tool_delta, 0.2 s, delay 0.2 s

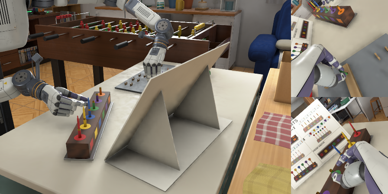R -202 368 819, 94 28 18, 18 0 -98, 7, tips 15 31 124, 15 63 126, 6 44 74, -10 40 66, -21 39 60. L 19 397 1106, 0 100 0, 46 0 89, 0, tips 15 -38 125, 16 -54 126, 7 -44 68, -10 -40 61, -21 -40 55. Base. Camera 448, 0 40 92, 100 0 0

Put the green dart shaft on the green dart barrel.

R500500500500500500501t500500500i500500500m500500500r500500500l500500499 L500500483500500500500t501493498i501508498m500500497r500499497l500500498 B500500500
